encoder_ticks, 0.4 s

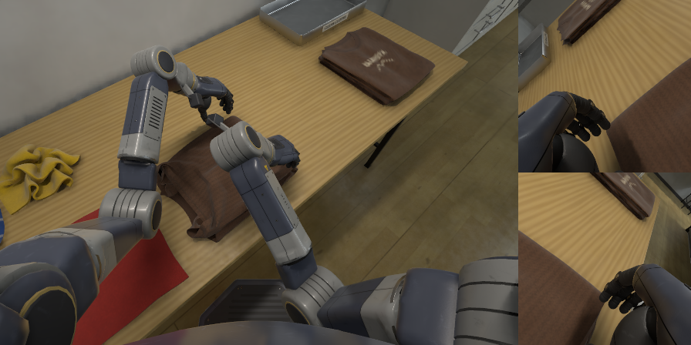R joints -64 27 28 94 -51 -105 64, 435 -31 894, -1 1 -100, 70 -71 -1, 52, tips 15 13 124, 21 80 125, 4 80 125, -13 81 121, -27 83 110. L joints 7 43 -12 66 34 -82 -44, 608 121 895, -1 1 -100, -63 77 1, 52, tips 15 -14 124, 21 -80 126, 4 -80 126, -13 -81 122, -28 -83 109. Torso joints 604. Base. Head 0 60. Camera 100 1 1448, 50 0 -87, 0 -100 0
1316,2353,2367,3115,1470,855,2780,52,15,13,124,21,80,125,4,80,125,-13,81,121,-27,83,110,2132,2538,1910,2800,2438,1113,1547,52,15,-14,124,21,-80,126,4,-80,126,-13,-81,122,-28,-83,109,604,0,0,2048,2048,2733

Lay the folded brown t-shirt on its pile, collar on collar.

1431,2382,2422,3074,1550,924,2678,53,15,14,124,21,81,125,4,79,126,-13,81,121,-27,82,110,2043,2660,1882,2575,2398,1184,1589,52,15,-14,124,21,-81,126,4,-81,126,-13,-80,122,-28,-83,109,604,0,0,2048,2047,2733
